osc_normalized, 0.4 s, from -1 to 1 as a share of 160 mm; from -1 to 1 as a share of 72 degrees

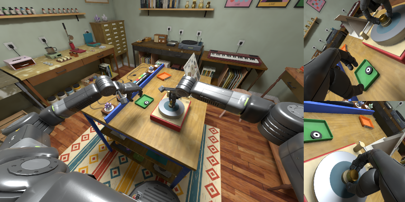R 541 70 133, 0 0 -100, 93 36 0, 31, tips 15 24 125, 24 69 125, 6 70 125, -10 41 60, -22 40 55. L 477 292 163, 31 5 -95, -83 50 -25, 44, tips 15 -17 124, 23 -77 125, 6 -76 125, -10 -40 66, -21 -39 60. Base. Camera 57 31 578, 69 25 -68, 34 -94 0

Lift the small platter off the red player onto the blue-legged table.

[0.005, 0.006, -0.001, -0.006, 0.000, -0.660, 0.35, 0.000, 0.000, 0.000, 0.000, 0.000, 0.000, 0.000, 0.000, 0.000, 0.001, 0.006, 0.007, 0.002, -0.003, 0.010, 0.000, 0.002, -0.001, 0.000, 0.000, 0.000, 0.08, 0.000, 0.000, 0.000, 0.000, 0.000, 0.000, 0.000, 0.000, 0.000, 0.000, 0.000, 0.000, 0.000, 0.000, 0.000, 0.000, 0.000, 0.000]
